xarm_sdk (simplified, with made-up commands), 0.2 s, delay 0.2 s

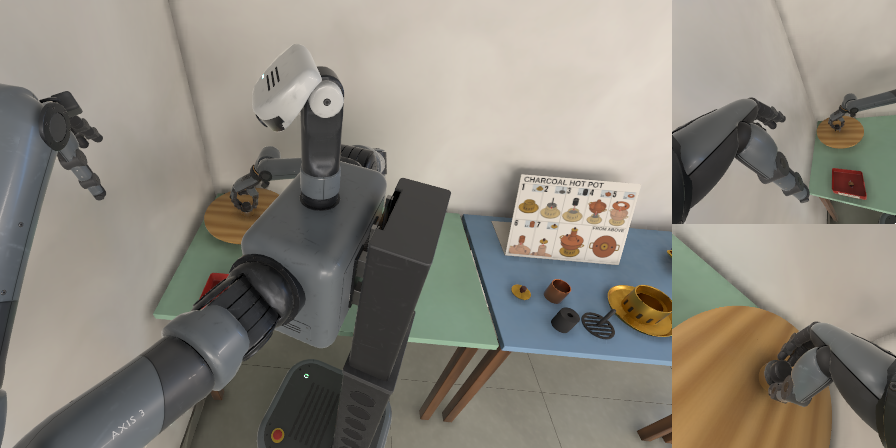R 518 -377 849, -1 -2 -100, 93 36 -2, 39, tips 17 19 124, 26 74 125, 6 74 124, -13 40 66. L 361 150 1381, 0 -33 -94, -77 61 -21, 96, tips 17 13 122, 29 -106 123, 6 -107 125, -18 -107 121. Base. Camera -134 415 1678, 25 -69 -68, -92 -39 5
right.set_servo_cartesian([517.9, -377.4, 848.8, -178.8, 0.7, 111.3])
right.set_gripper_position(344)
right.move_thumb(17.0, 18.9, 123.7)
right.move_index(26.0, 74.2, 124.7)
right.move_middle(5.6, 74.2, 124.3)
right.move_ring(-13.1, 40.2, 65.8)
left.set_servo_cartesian([361.1, 149.6, 1380.6, -167.2, -14.6, -131.7])
left.set_gripper_position(850)
left.move_thumb(16.9, 12.6, 122.0)
left.move_index(29.1, -106.0, 123.5)
left.move_middle(5.6, -106.9, 124.6)
left.move_ring(-18.0, -107.0, 121.0)
base.move(0.0, 0.0, 0.0)

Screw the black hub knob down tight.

right.set_servo_cartesian([518.8, -377.0, 850.2, -179.7, 0.3, 135.3])
right.move_thumb(16.9, 18.3, 123.7)
right.move_index(25.6, 74.3, 124.7)
right.move_middle(5.6, 74.3, 124.3)
right.move_ring(-13.1, 40.2, 66.9)
left.set_servo_cartesian([361.5, 149.6, 1380.5, -167.3, -14.6, -131.7])
left.move_thumb(16.8, 12.6, 122.0)
